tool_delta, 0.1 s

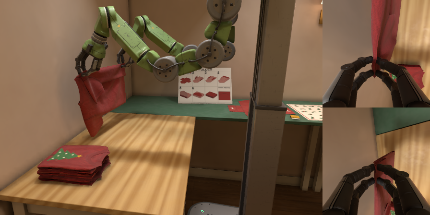R -220 123 1351, -47 87 15, 83 50 -26, 0, tips 19 -8 146, 18 7 146, -18 7 147, -18 -10 147. L -329 124 1004, -48 87 15, 83 50 -26, 0, tips 17 3 147, 18 -13 147, -18 -13 147, -18 4 147. Base. Camera 467, 0 27 96, 100 1 0

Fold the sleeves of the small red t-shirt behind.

R501485505500498496500t500526484i500463475m500463474r500538475 L502499497500498496501t501473482i500539476m500539475r500462472 B500500500
